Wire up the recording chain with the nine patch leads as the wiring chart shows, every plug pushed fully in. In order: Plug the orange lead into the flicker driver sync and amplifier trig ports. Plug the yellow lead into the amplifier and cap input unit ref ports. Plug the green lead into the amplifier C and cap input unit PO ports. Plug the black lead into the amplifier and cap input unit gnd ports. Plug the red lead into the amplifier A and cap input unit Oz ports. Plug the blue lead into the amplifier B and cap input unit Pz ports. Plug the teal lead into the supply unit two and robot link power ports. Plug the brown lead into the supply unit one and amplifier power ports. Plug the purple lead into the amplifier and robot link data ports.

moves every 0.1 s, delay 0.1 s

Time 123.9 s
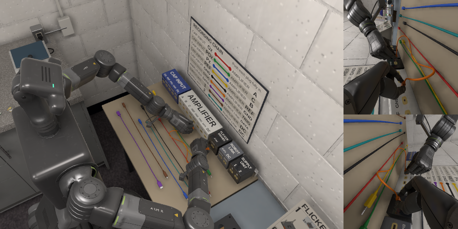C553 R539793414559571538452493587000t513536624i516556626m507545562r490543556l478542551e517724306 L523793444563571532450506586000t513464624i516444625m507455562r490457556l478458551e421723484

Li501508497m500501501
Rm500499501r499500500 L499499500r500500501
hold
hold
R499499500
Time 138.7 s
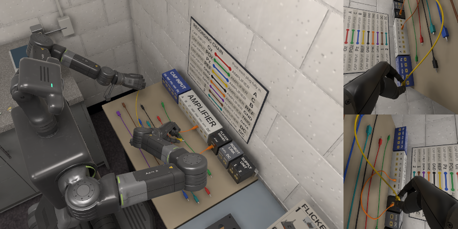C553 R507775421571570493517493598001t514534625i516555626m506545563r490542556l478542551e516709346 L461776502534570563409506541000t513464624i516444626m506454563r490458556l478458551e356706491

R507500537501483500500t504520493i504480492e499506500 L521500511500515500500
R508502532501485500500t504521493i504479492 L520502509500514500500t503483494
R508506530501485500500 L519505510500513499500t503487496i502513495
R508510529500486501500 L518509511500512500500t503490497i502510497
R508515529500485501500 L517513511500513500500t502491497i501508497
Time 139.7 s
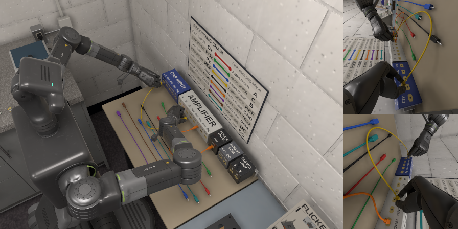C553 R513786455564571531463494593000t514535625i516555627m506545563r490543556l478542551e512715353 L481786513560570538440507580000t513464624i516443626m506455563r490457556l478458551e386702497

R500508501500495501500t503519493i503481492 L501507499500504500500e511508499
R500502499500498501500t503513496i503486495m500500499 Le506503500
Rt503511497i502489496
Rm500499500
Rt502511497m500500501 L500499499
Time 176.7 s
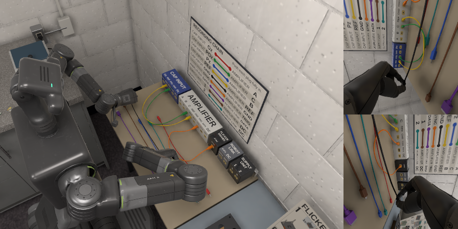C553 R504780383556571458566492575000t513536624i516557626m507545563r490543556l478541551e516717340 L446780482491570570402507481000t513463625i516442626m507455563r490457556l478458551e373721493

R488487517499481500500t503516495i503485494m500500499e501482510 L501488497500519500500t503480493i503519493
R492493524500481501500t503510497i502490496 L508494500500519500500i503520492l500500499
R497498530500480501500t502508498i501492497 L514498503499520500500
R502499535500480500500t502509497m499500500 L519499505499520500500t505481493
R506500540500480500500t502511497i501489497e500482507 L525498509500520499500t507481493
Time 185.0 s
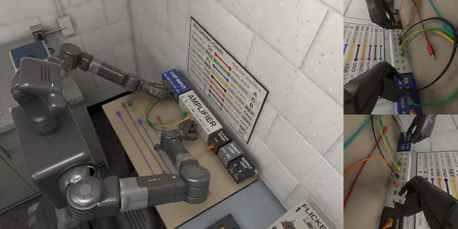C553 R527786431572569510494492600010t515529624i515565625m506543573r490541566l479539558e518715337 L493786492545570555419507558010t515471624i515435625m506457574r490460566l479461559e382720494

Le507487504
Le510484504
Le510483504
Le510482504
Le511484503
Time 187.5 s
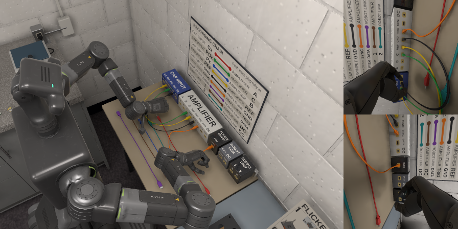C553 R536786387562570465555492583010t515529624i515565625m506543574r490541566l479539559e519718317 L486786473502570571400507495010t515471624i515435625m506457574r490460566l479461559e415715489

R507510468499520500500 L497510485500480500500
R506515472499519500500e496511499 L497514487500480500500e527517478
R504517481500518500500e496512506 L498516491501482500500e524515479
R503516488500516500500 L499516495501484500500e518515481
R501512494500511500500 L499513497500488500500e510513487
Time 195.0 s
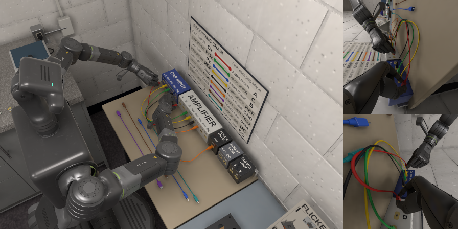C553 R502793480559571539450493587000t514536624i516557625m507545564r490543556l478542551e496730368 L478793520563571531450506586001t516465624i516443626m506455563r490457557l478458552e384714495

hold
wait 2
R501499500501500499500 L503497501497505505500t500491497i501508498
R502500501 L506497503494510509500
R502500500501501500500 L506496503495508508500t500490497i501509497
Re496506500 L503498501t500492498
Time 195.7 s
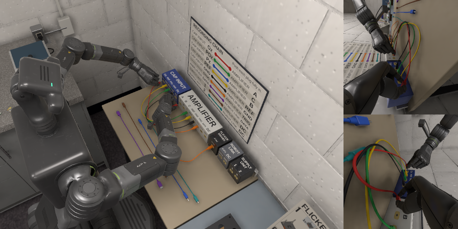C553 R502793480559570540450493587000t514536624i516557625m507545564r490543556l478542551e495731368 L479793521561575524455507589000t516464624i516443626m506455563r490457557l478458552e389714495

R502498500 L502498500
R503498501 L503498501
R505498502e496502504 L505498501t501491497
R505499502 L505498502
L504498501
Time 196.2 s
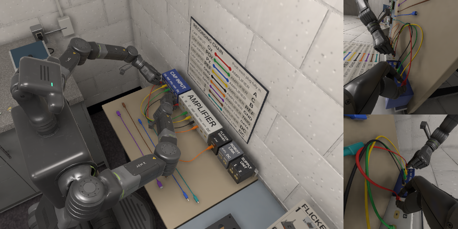C553 R504793481559570540451492587000t514536624i516557625m507545564r490543556l478542551e494732369 L481793522559578521457508590000t516465624i516443626m506455563r490457557l478458552e394714495

R503498500501500499500t500508498i501492498 Lt500491497
Rt500510497i502490497m500500499 Lt500489496i502511496
Rt500511496i502488496 Lt500487496i502513496r500500499
Rt500513496i502487495 Lt501486495i503515495l501500499
Rt501520492i503480491 Lt502479492i504522491l501500500
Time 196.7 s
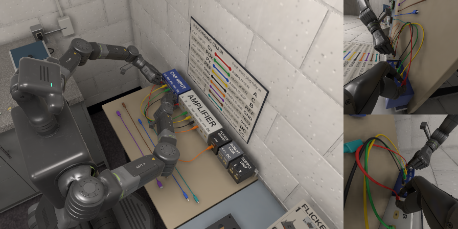C553 R504793482560570540451492587000t514536624i517557625m507545563r490543556l478542551e493733369 L482793522559578521457508590000t516464624i516443626m506455563r490457557l478458552e395715494

Rt502526488i504475487 L502499501t502473488i505528486
R504499499t503527488e498502501 L502499502i505528486
R505499500i504475487e497503501 L503498502t502473488i505529486
R506499500e497501502 L504498503
R508500501e498499503 L506498504
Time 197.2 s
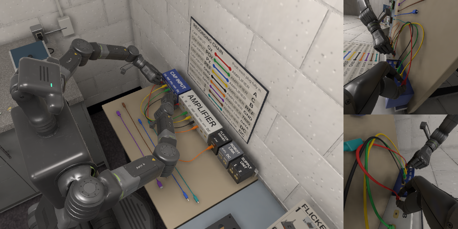C553 R505793482560570540451492587000t513537623i518556625m507545563r490543556l478542551e493734369 L482793523559578521458508590000t516463624i516444626m506455563r490457556l478458551e396715494

R508500501e498497504 L506499504
R508500500e499497504 L505499504
R508499500e499497503 L505499504
Re500498503
hold
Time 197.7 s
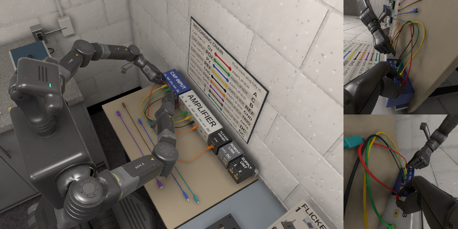C553 R505793482559570541451492587000t513537623i517556625m507545563r490543556l478542551e493733369 L483793523559578521458508590000t516463624i517443626m506455563r490457556l478458551e399716493

hold
hold
R508501501t505532484i505469483 L505499503t504467483i507535480
R509501501t506534483i506467481e496501503 L506499503t504466482i507537479
R510501501t506534482e496502503 L507499504
R511501501e496502502 L507499505
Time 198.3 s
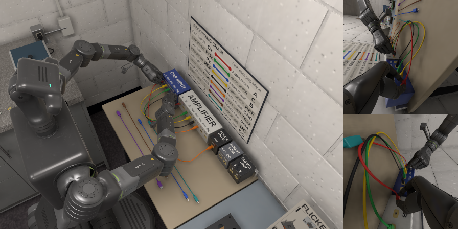C553 R506793482559570541451492587000t514537623i517556625m507545563r490543556l478542551e493733369 L483793523559578521458508590000t516462624i516443626m506455563r490457556l478458551e399716493

R512502501e498500503 L508500505
Re499498503 L508500505
R512501500 L508500505
L507499506
R512501500
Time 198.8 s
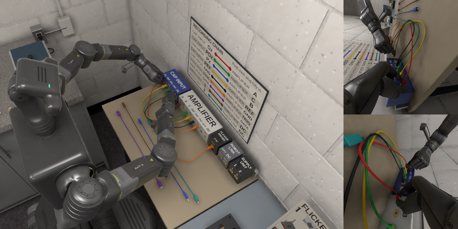C553 R506793482559570541450491586000t514538623i517556625m507545563r490543556l478542551e492734369 L483793524559578521458508590000t517462623i516443626m506455563r490457556l478458551e401717493

L505499504
hold
hold
hold
R506500499t505529486i506470484 L503499502t501472486i506533482
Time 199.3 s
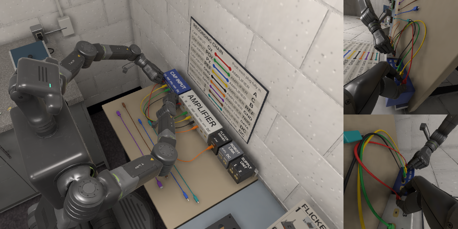C553 R507793483559570541450491586000t514538623i516557625m507545563r490543556l478542551e492734370 L484793524559578520458508590000t518461623i516443626m506455563r490457556l478458551e401717493

R503498498t502513496i502487495 L501498500t500488496i502515495
R501498498t500499500i500501500 L500498499t500501500i500499500
R500497498 L500498498i500499500
Rt500498500i500501500 L500498498t500501500i500499500
Rt500498500i500501500 Lt500501500i500498500
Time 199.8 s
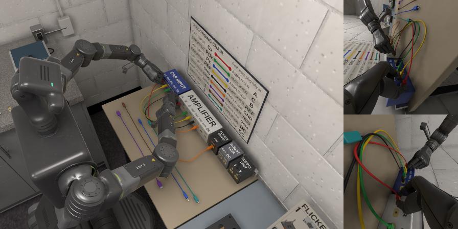C553 R507793483560570540451492587001t514536624i516559626m507545563r490543556l478542551e492735369 L484793524559578521457508590001t518464624i516441627m506455563r490457556l478458551e399716494

Rt500495500i499503500m500500501 Lt500504499i500496499m500500501r500500501
Rt501495500i499504499m500500502r500500503l500499504 Lt498505500i499496499m500501505r500502504l500500503
Ri499504499m500499507r500498506l500499503 Li499498499m500501504r500501503l501502505
Rt501498501i499502500m500499504r500496505l501498506 Lt498501501i499500500m500501507r500502507l501503504
Rm500499507r500498505 Li500501500r500501505l501502504
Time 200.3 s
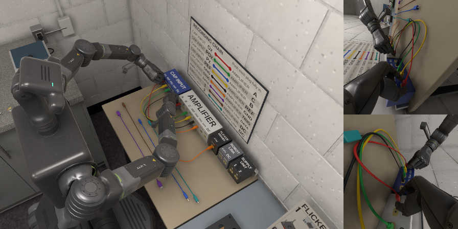C553 R507793482560569540451492587008t514531623i516563625m507545564r490543558l478541553e493735369 L484793524559578521457508590006t517468623i516437626m506456566r490458559l478458553e398716494

Rm499500505r500499503l500500503 Lm500500505r500501505l500501503
R499499499i500499500m499500505r500500502l500500502 Lr500500502
R498499499r500500502 L498499498i500501500m500500502r500500502l500500502
hold
hold
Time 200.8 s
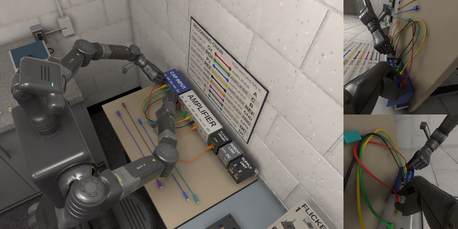C553 R507793483560569540451492587009t514530624i515565625m506543573r490540565l479539559e492735369 L484793524559578521457508590006t515468624i516438626m507457573r490460565l479461559e398716494

L500498499
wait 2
R499498499
Re502489506
Re504481509
Re504478510
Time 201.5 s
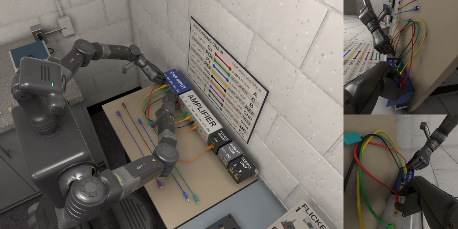C553 R506793483560569540451492587009t515530624i515565625m506543574r490540566l479539559e493734369 L484793524559578521457508590006t515468624i516438626m507457574r490460566l479461560e398716494

Re503480510
Re501482510
Re500483510
Re498483510
Re497484511
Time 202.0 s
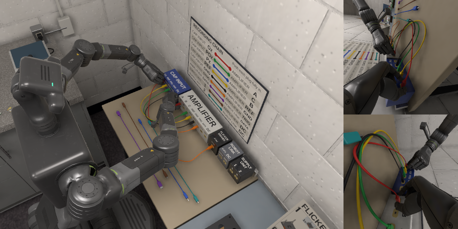C553 R506793483560569540451492587009t515530624i515565625m506543574r490540566l479539559e495724373 L484793524559578521457508590006t515468624i516438626m507457574r490460566l479461560e398716494

hold
hold
hold
R500493495499503500500 L499492496501497500500
R501488491499507500500 L498486493501493500500
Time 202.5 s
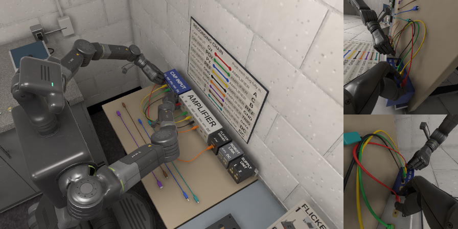C553 R506793483560569540451492587009t515530624i515565625m506543574r490540566l479539559e494720375 L484793524559578521457508590006t515468624i516438626m507457574r490460566l479461560e398716494

R501485483500511500500e512497490 L495483489501488500500
R500487475500514500500t501499500e515509481 L494486483501485500500t500502500i500497499
R501489466500516500500e517517473 L493488479501483499500
R502492462500517500500t500499500e513523473 L493492476502483499500t500502500
R503495459500517500500e510524472 L491495475502483499500
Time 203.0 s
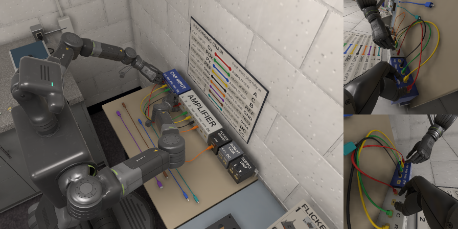C553 R507787473566570527469493595010t515529624i515565625m506543574r490540566l479539559e501720368 L482787519553577534440506579008t515470624i516436625m507457574r490460566l479461560e384708496

R502498456500517500500e509518475 L491497474501482500500
R502499453500517500500 L490498473501482500500
R502500450500517500500 L490499470501483499500
R503499448499517500500 L490498469502483499500e496495500
R503499446499517499500 L489499468502482500500e503498500
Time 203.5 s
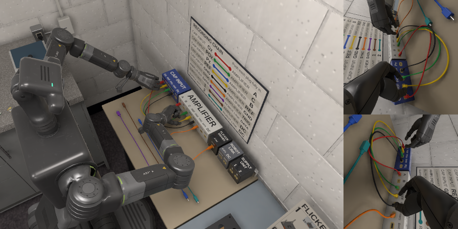C553 R509786450571570508497492600010t515529624i515565625m506543574r490540566l479539559e507729354 L477786506541576550419505558009t515471624i516435625m507457574r490460566l479461560e376703497

R504499445500517499500 L490498468502482500500e504504500
R504501443500517500500 L488500468501483500500
R504500443499517500500e506507473 L488499469502483500500
R503499444499517500500e505505474 L489498469502482500500
R503500444499517500500e504505474 L489499468502482500500
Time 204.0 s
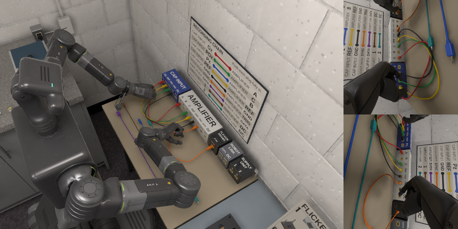C553 R510786425570570489523492597010t515529624i515565625m506543574r490540566l479539559e511733339 L471786493526575561406505534009t515471624i516435625m507457574r490460566l479461560e378705497

R504500444500517500500e502506472 L489499469502482500500
R504500446500517500500e501506473 L490499470502482500500
R504500447499517500500e500505474 L491499471502482500500
R504500450499517500500e499505475 L491499472502483500500
R504500453499517500500e498505476 L491499474502483500500
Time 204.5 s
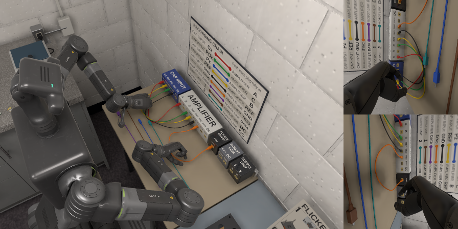C553 R512786394563571467552493585010t515529624i515565625m506543574r490540566l479539559e512735324 L465786476504573568400505500009t515471624i516435625m507457574r490460566l479461560e392713495

R503503456500517500500e497506478 L492502476502482500500
R503506459499517500500 L493505478502482500500
R503509465499516499500 L495509481502484500500
R502512472500514500500e486518482 L495511484502485500500e526522482
R501515480500513500500e468540475 L496514487502485500500e524519483
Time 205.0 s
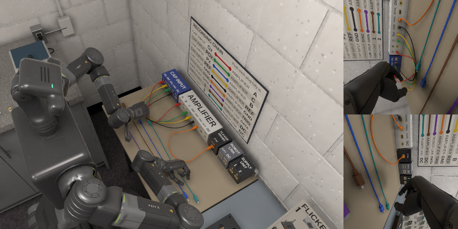C553 R514788372551570451574493567010t515529624i515565625m506543574r490540566l479539559e511738313 L461788465484572568404505471009t515471624i516435625m507457574r490460566l479461560e408725489

R502516484500513500500e456550476 L497515491502486500500
R502515487499512500500e463540485 L498515494501488500500
R501510492499508499500e479521494 L499510497501492500500
R500505497e491508499
Re496502499 L500501499
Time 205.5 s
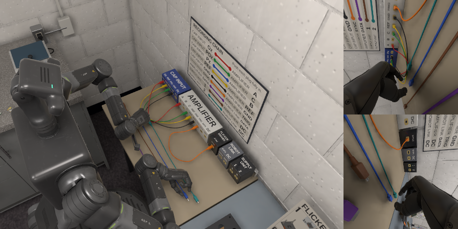C553 R514795364539571441586494550010t515529624i515565625m506543574r490540566l479539559e495756305 L459795460469570564413506451009t515471624i516435625m507457574r490460566l479461560e416733481

hold
hold
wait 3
R501499501 L500500501
hold
L500499501
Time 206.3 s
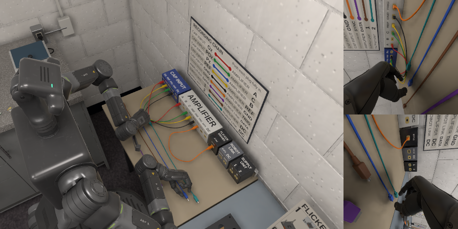C553 R515796364540570441586493550010t515529624i515565625m506543574r490540566l479539559e494756305 L459796460469570564413506451009t515471624i516435625m507457574r490460566l479461560e416734481

hold
L500499500
hold
R499504500 L500504500500499499500
R498512500501500500500 L500512500
R498517500 L499516500
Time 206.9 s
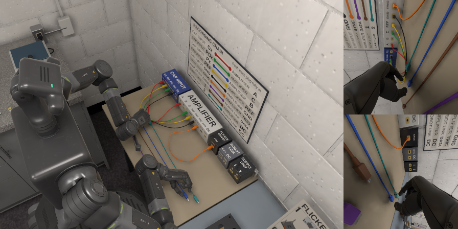C553 R515797364540570441586493550010t515529624i515565625m506543574r490540566l479539559e494756305 L459797461469570564414507450009t515471624i516435625m507457574r490460566l479461560e416734481

R498514500 L499514500
R499508500t500505500i500495500 L500508500t500495500i500502501
R499504500 L500504500
Rt502506500i501494500 L500502500t501495500i500504500
Rt503506500i501494500 Lt502495500i500506500
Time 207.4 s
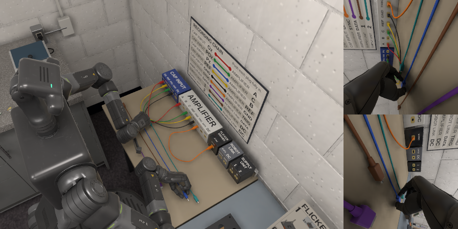C553 R514802364540571441586493550006t513531625i515561626m506543574r490540566l479539559e492758305 L459802461469570564414507450006t513468624i516436626m507457574r490460566l479461560e416737479

Rt503506500i501494500 Li500506500
R501502500t503506500i501493500 Lt503495500i501506500
Rt503505498i501494498 Lt503494500i501507500
Rt503511496i502489495m500500498r500500498l500500499 Lt503499500i501507499
R501494501500498500500t504518493i503483492m501500497r500500497l501500497 L500493501499502500500t503493498i502509497r500500499l500500499
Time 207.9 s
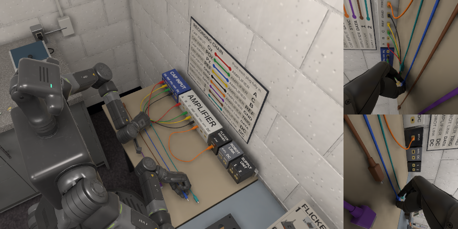C553 R514802365540571441586493550000t512534625i516556627m506543574r490540566l479539559e492758305 L459802461469570564414507450000t513464625i516442627m507457574r490460566l479461560e416737479

R501480505500495501500t504519493i503482491r500500497 L502480502499505500500t504487495i503515494m500500497r500500497l500500497
R502467513500490500500t504516495i503485494m500500497r500500497l501501497 L505468505500510500500t503483494i503515494l501500497e497476515
R502464523500486500500t503510497i502490496m500500497r500500497 L509464507500514500500t501489496i501509496m500500497r500500497e495469518
R503467532500483500500t502508498i501492497m500500497r500500497l500500498 L512466510500517500500t501491497i500508497m500500497r500500497l501499497e490467519
R503469539500482500500m500500497r500500497l500500498e517486519 L515469512500517500500m500500497e486468518
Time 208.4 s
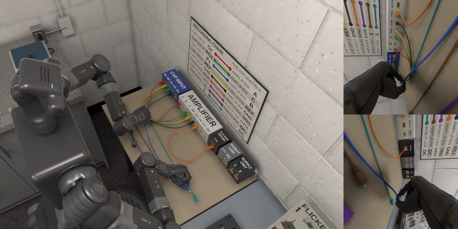C553 R515792370547571447580493560000t513536624i516556626m506544569r490540561l479540555e496755306 L461792463477571567408507461000t514464624i517443626m507457571r490460563l479461557e414729485

R504472543500482500500m500500497l500500498e516487523 L517473514500518500500i501510497m500500497r500500497l500500498e483469517
R504474548500482500500m500500497r500501498l500501498e514488526 L518475515500518500500t502492498i502509497m500500497r500500497l500500498e480469516
R503479550500482500500e511489528 L519478516500518500500t502490497i502511496m500500497l500500498
R502482552501482500500m500501498r500501499l500501499 L519482516500518500500t502488496i502512495m500500497r500499498l500499498
R501488553501482500500t502511497i502490497m500501498r500501499l500501499 L519488516499518500500t503486495i502513495r500499498
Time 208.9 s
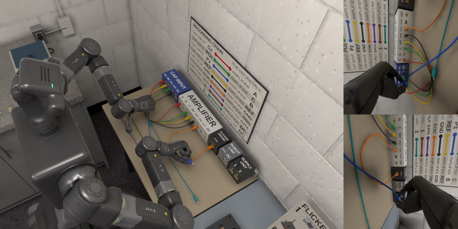C553 R517778396562570465554493584000t513535624i516557626m507544565r490541558l479541552e503749318 L472778471501571571400507495000t513464624i516443626m507457566r490460558l479460553e406713493

R500493554501482500500t502512496i502488496 L518493516499517500500t502484495i502515495m500499498l500499499
R499497555500482500500t502514495i502486495r499501499 L518497516500518499500t503483494i503517494r500499499l500499499
R498499555500482500500t503515495i503484494r499501499e502490530 L517499515500518499500t503483494i503518493m500499499
R497500555501482501500t503517494i503483493e501489529 L516499514500518500500r499499499
R495500553501482501500i503482493r500501499e500490527 L515498514500518500500r499499499
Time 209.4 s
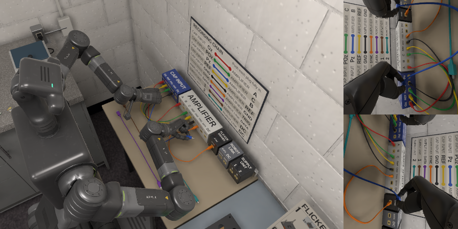C553 R518775422569570483529494595000t513536624i516556626m507545563r490542556l478542551e505744333 L481776478521571568403507522000t513463624i517443626m507455563r490459557l478459551e394705496

R494500551501482501500e498491526 L513499513499518500500
R492500549501481500500e498490526 L511499511499518500500
R491500546501482500500 L509499510500518499500
R490501543501482500500 L507500509500518499500
R489505540501482501500 L505504508500518500500
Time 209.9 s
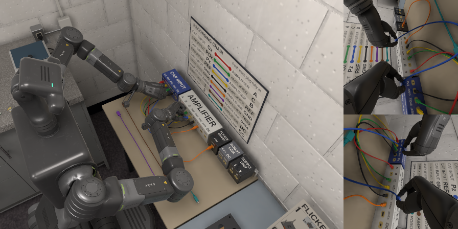C553 R514776449571570505499494600000t512536624i517556626m507545563r490543556l478542551e504739347 L488776485540571558414507551000t513463624i516443626m507455563r490458556l478458551e388701497

R489511536501481501500 L504510506500518500500
R489519531501481501500 L503518505499518500500
R489525527501482500500t505517494 L501524504499519500500
R490528521500483500500 L500526503500518500500
R492529513500484500500 L498527502500516500500
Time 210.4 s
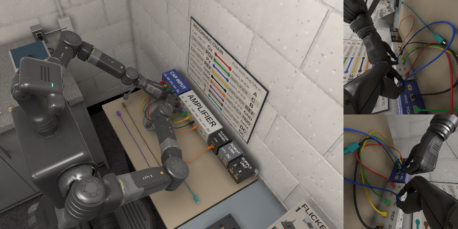C553 R508784469565571529465494594000t513536624i517556626m507545563r490543556l478542551e501737356 L491784488558571540437507577000t513463624i516443626m507455563r490458556l478458551e385706497

R496524506501487500500 L498523501500512500500
R498517502501491501500 L499515499500508500500t504488496i502512495r500499499
R499508500t504515495i502485494m500500499 L500506498500504500500t504492498i501508497
Rt504510497i501490496 Lr500499500
Rt504508498i501492497
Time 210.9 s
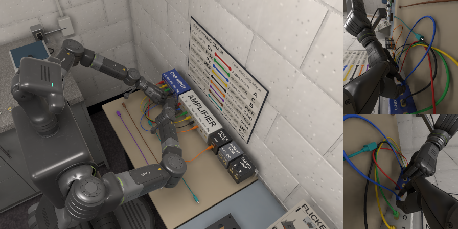C553 R506793473559571539451493587000t513536624i517556626m507545563r490543556l478542551e499737359 L491793489563571531450507586000t514464624i517443626m507455563r490457556l478458551e385716495

Rt503508498m500500501 Lt502491497
hold
Rr500500501
hold
R500498498 L500498498
R500498497 L501498498
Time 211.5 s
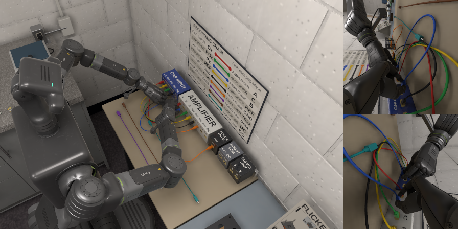C553 R506793473559571539451493587000t514535625i516557626m507545563r490543556l478542551e499737359 L491793489563571531450507586000t514464624i516443626m507455563r490457556l478458551e385716495

hold
hold
Lt500491498
hold
L501498500
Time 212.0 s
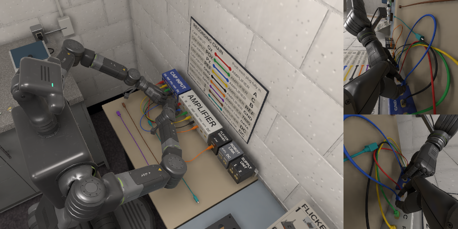C553 R506793473559571539451493587000t514535625i517557626m507545563r490543557l478542551e499737359 L491793488563571531450507586000t514464624i516443626m507455563r490457556l478458551e386716495

R500500500500500498500 L509499505501500498500
R501500502500501496500t501509497 L518500509501500496500
L515501507
R501499500501501499500 L507499503
R503499500 L503498501
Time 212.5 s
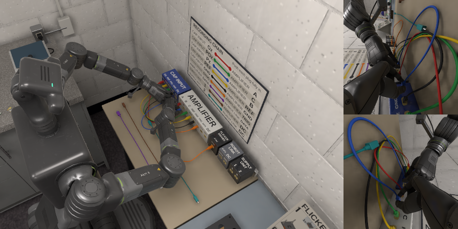C553 R507793473562569538451495587000t514535624i516557626m507545563r490543557l478542551e498738360 L496793491565569531450508586000t513464625i516443626m507455563r490457556l478458551e389720494

R504499501 L504497501
R505498502 L505498501
R504498502 L505499502
R503498501
Rt501510497i501491497 L502498500t501490496i501509497
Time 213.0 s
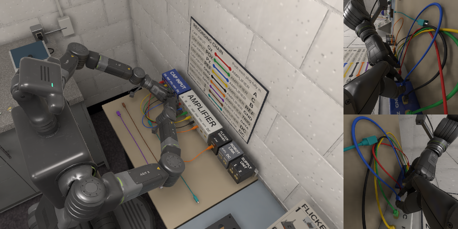C553 R508793475562569539452494587000t514535624i517557626m507545563r490543557l478542551e497737361 L498793493565569531450508586000t514464625i516443626m507455563r490457556l478458551e391720494

Rt500511497i501489497r500500499 Lt502488496i502511497
Rt501513496i502487496 Lt502487496i502513496
Rt501515495i502485494m500500499r500501499 Lt502486495i502515495
Rt502517494i503483493 Lt502483494i502517493
R503499499t503525490i505476489 Lt503475490i504524489
